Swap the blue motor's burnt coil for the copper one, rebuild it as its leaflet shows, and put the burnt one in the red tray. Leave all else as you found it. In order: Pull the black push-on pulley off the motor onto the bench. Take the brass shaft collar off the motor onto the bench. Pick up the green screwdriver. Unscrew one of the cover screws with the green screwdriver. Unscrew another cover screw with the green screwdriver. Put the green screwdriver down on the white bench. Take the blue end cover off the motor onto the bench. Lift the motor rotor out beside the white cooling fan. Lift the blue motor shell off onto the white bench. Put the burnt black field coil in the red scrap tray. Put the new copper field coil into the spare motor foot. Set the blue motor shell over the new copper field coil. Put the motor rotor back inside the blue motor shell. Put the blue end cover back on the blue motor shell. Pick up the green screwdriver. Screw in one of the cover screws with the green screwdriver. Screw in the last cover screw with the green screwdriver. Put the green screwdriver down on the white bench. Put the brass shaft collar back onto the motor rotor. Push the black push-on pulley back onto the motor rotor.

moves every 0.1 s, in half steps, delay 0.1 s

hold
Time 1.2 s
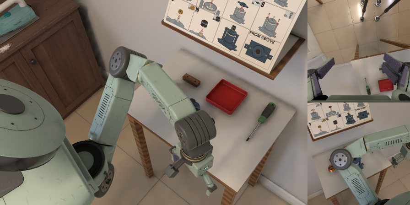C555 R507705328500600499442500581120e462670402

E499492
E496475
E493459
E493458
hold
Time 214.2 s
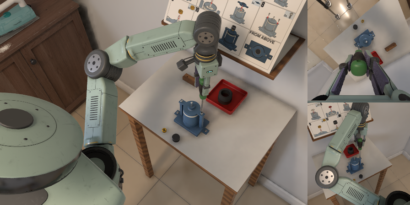C555 R520700402500600500481500598031e440680411

hold
R501496501
R501490501500492497500
R500490500501452499500e487472488
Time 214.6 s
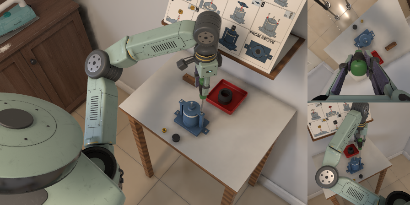C555 R520700402500600500480500598031e440680411

R499494496501410499500e480456480
R499498496500388500500
R500498497499380499500
R501500501500380497500
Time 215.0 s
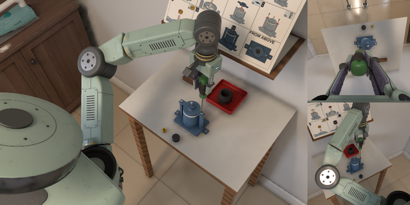C555 R520699401499600501426499567031e437673408

R503500500501382499500e492478485
R501498499500382500500e501500499
R503498500499384499500e504508504
R501500501500380497500e499498499
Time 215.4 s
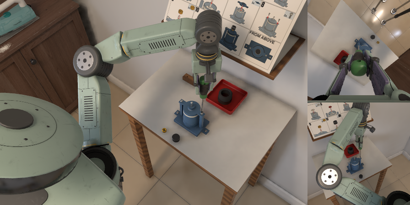C555 R520699401499600500402499478031e436668405

R501500501501382499500e500498500
R501500501500382500500e503500500
R501500501499382499500e501498499
R501500501500380500500e501502501
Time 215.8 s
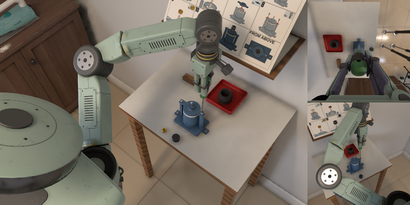C555 R521699402500600500453499412031e436668405

R500498500501382499500e501506504
R500500500501382499500e499502501
R499500501500382500500e497502500
R500498503499382499500e499498499
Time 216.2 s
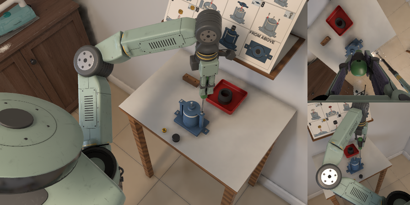C555 R521699402500600500536500407031e436668405

R500500503499382499500e495496497
R499500501500380500500e497500500
R497500500500382500500e500504503
R497498500501382499500e497500500
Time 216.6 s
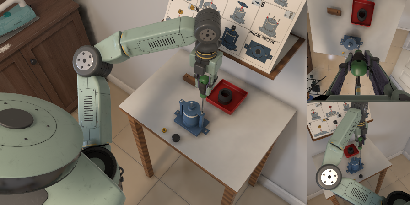C555 R520699402500600499590499455031e435668405

R499500501500388500500e499504501
R499504501500430500500
R500508500500472500500e498506504
R500508500e500506506
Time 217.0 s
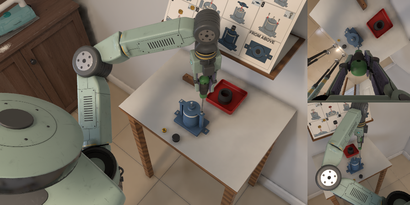C555 R520700402500600500598500517031e435669405

R500508500500508500500
R501508501500548500500
R503506500500590500500e511530515
R503504500500612500500
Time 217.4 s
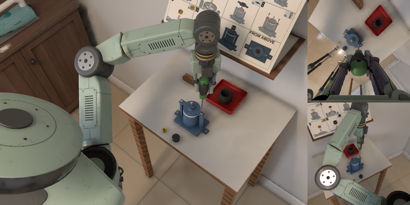C555 R520700402500600500599500487031e436672407

R503504500500620500500
R503504500499622499500e509524513
R501504499499620499500e501508504
R501504499499618499500e496502501
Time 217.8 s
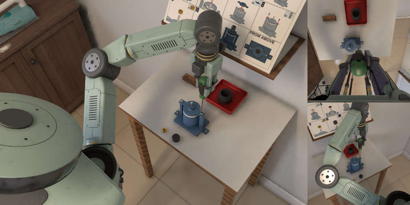C555 R520700402499600499563500422031e439677410

R501504499499620499500e497500500
R503504500500620500500e500506503
R501504499500620500500e499502501
R501504499499618499500e500506503
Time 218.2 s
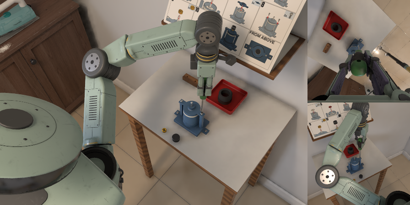C555 R520700402499600500473500404031e440677410

R500504500499620499500e496502501
R500504500499620499500e499504501
R500504500500620500500e497504503
R500504500500622500500e494498500
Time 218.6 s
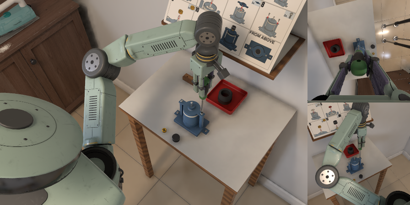C555 R520701401499600500409499458031e439677410

R500504500500620500500e496502501
R500504500500620500500e496502501
R500504503500620500500e494500500
R500504503500620500500e497506503
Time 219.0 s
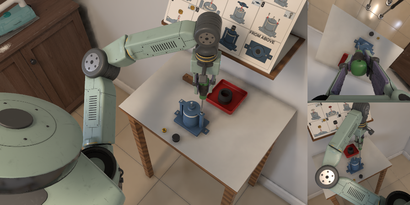C555 R520701401499600501409499541031e439677410

R500504503500620500500e496504501
R501504501500622500500e501510504
R501504501500612500500
R501504501500572500500
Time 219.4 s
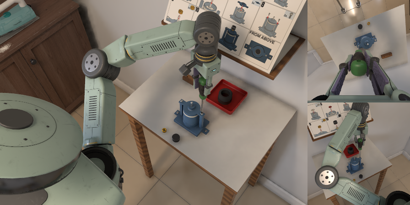C555 R520701402499600500460499592031e439678410

hold
R501504501500506497500
hold
R501504501
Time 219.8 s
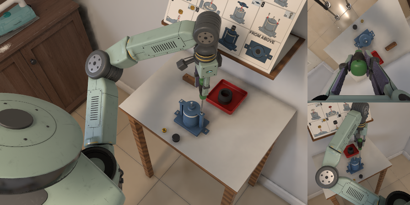C555 R520701402500600500482500598031e440681411

hold
R500496500
R501490499501492499500
R501490499501454499500e489472488
R500494497501410499500e480458480
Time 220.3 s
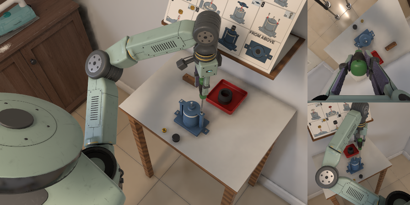C555 R520700402500600500480500598031e440680411

R499498496500386500500
R500498497499380499500
R501500499499382499500
R500500500501382499500e489474485
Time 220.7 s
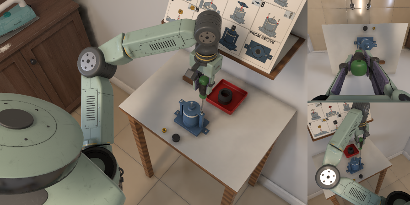C555 R520699401500600500413500550031e436669405

R500498500501384499500e500494497
R501500501501380499500e501500501
R503500500499380499500e503500500
R503500500499380499500e504504502
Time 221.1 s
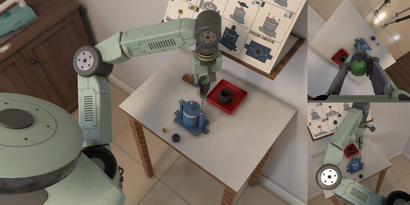C555 R520699401499600501405499468031e436668405

R501498501500380500500e500498497
R501498501500380500500e499496499
R501498501501382499500e500502503
R501500501501382499500e499504501
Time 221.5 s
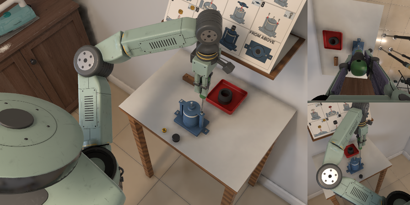C555 R521699401499600499463499407031e436668405

R500502503500382500500e497500500
R500500503500382500500e500504503
R499498501501382499500e496498498
R499500501501380499500e495498497
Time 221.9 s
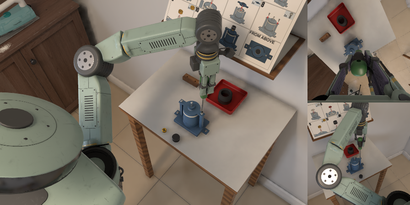C555 R521699402500600499545500411031e436668405

R499500501500380500500e497502500
R499498501499382499500e499502501
R499500501500380500500e496500501
R497500500501390499500e498506504
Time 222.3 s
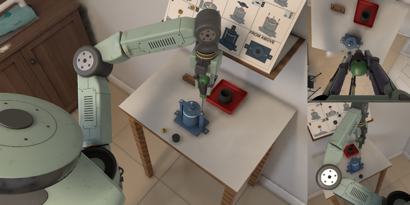C555 R520699402500600499597499475031e435668405

R499504499500428500500e501512507
R500508500500474500500
R500510500
R500508500500508500500
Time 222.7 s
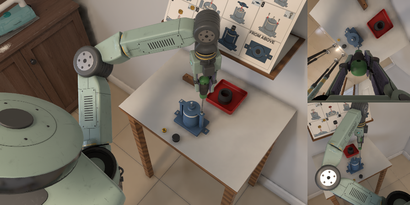C555 R520700402500600500598500518031e435670406

R501506501500548500500
R503506500500590500500e510532518
R503506500500614500500
R503504500500618500500e513530515
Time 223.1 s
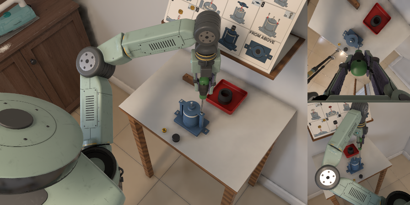C555 R520701402500600500597500476031e438675409

R503504500499620499500e505518509
R503504500499622499500e500506503
R501504499499620499500e501508504
R501504499500622500500e500502500
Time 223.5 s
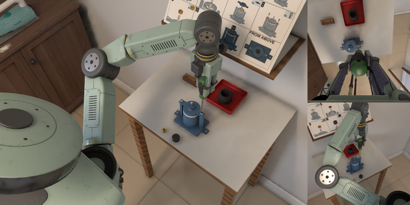C555 R520701402499600499546500411031e439677410

R501504499500620500500e501504501
R501504499500620500500e499502501
R501504499497622500500e499502501
R500504500497620500500e499504501
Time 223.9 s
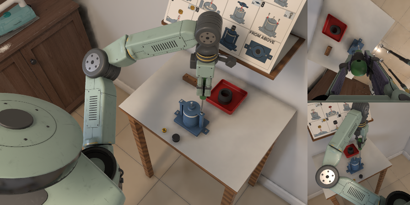C555 R520701402499600500472500404031e439677410

R500504500499620499500e494498500
R500504500500620500500e496502501
R500504500500622500500e496502501
R500504500500622500500e496502501
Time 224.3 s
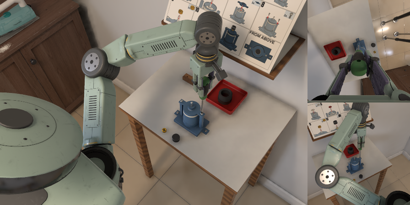C555 R520701401499600500405499468031e439677410

R501504501500620500500e497506503
R501504501500620500500e496502501
R500504503500620500500e497506503
R500504503499620499500e493504501
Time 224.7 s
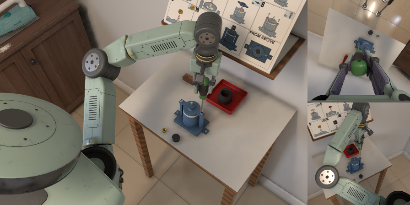C555 R520701402499600500414499551031e439677410

R500504503500620500500
R501504501500610500500
R501504501501572499500e507524510
hold
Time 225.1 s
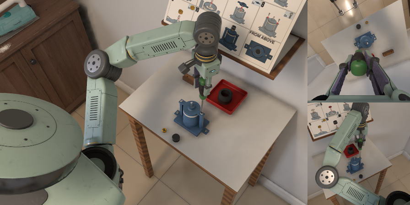C555 R520701402499600500469499595031e441680411

R500504500500506497500
hold
hold
R501496501
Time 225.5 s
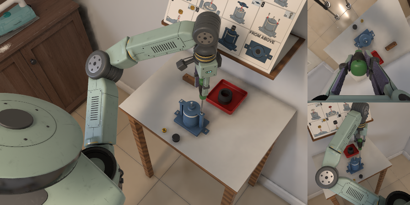C555 R520701402500600500482500598031e440681412

R501490501500492500500e497484494
R501490499501452499500e488468487
R499494496501410499500e480458480
R499498496501386499500
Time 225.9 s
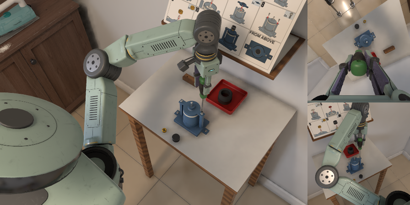C555 R520700402500600501461499592031e440678410

R501498499499380499500
R501500499499380499500
R500500500501380499500e489474485
R501498499501382499500e501496499
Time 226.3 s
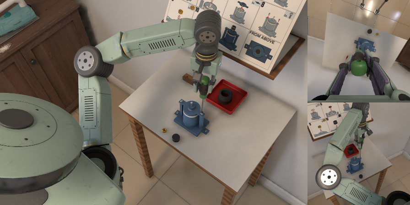C555 R520699401500600500405500531031e436669405

R503500500499382499500e504502502
R501500501499380499500e503500500
R501500501500380500500e501498499
R501498501501380499500e500494497
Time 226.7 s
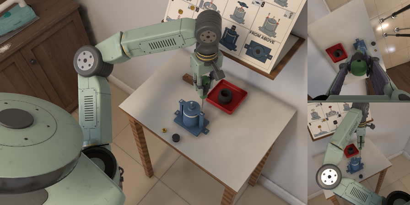C555 R520699401499600500414499449031e436668405

R501500501501380499500e500498500
R501498501500380500500e501506504
R501500501499380499500e501504501
R500500503500382500500e499500499
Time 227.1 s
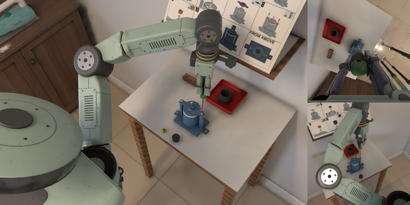C555 R521699402500600499493499400031e436668405

R499500501501380499500e496498498
R499498501501382499500e496496498
R499500501500382500500e497500500
R499500501500382500500e500506503
